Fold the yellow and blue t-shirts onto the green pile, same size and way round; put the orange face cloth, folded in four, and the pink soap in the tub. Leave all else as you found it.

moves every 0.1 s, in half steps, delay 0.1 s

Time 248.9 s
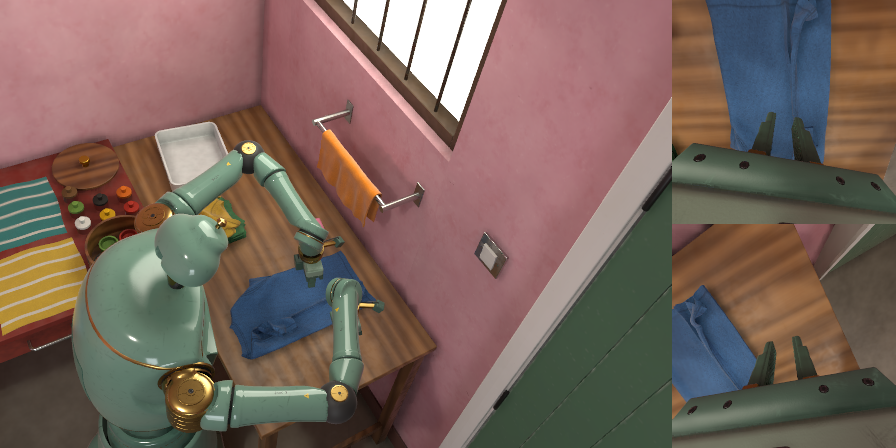C551 R564898471523597505524500403024e544842398 L527892505505600501524500403024e480825558

R565516557502520486500 L457494424499520506500
R552516551503516488500 L464496434499516506500
R538512538503512490500 L474498451498512504500
R519506522 L485498474
hold
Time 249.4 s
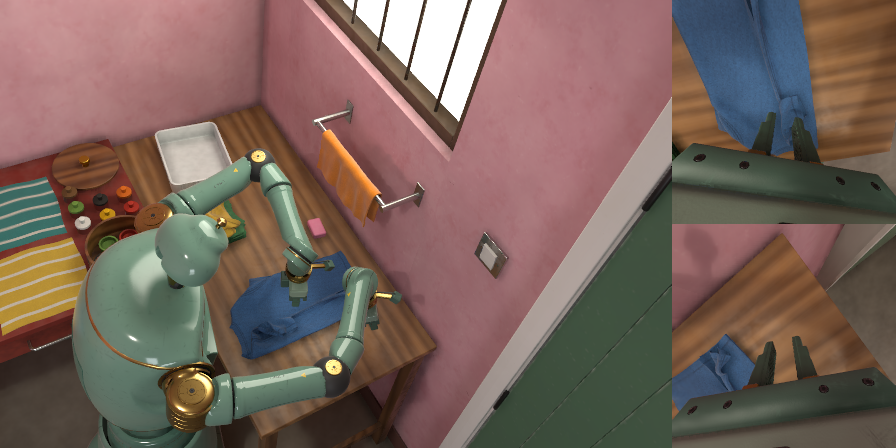C551 R579902482533594503510499400024e540845412 L519891489500600500510500400024e486825551

hold
hold
hold
R500498500 B500500507
B500500521
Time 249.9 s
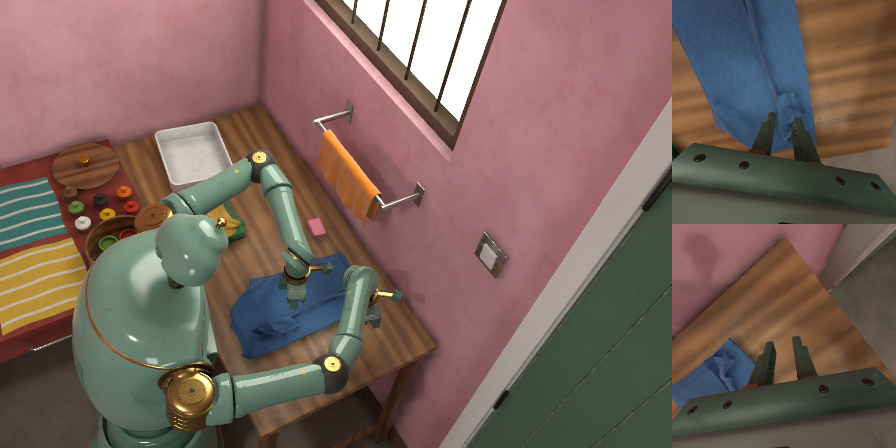C551 R578902483534594503510500400024e540845413 L518891488500600500510500400024e485825552

R498498502 B500500537
B500500551
B500500562
B500500569
B500500571
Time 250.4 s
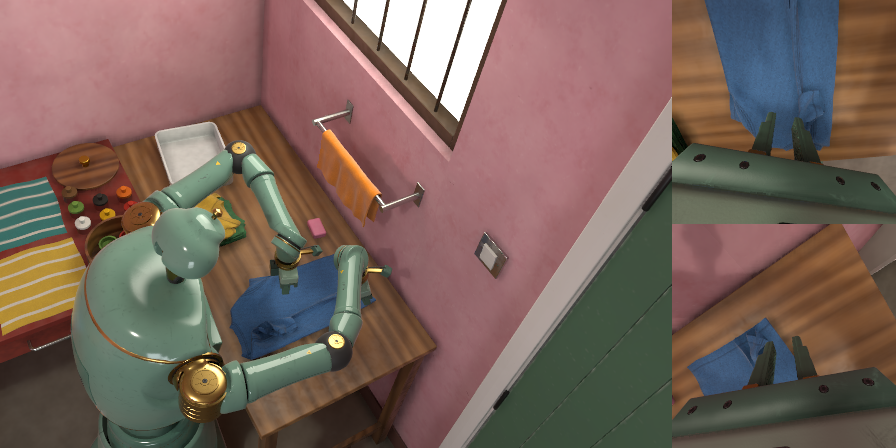C551 R568902509532594509527500404024e542845436 L508891504500600500527500404024e462825562

B500500570
B500500564
B500500555
B500500541
B500500526
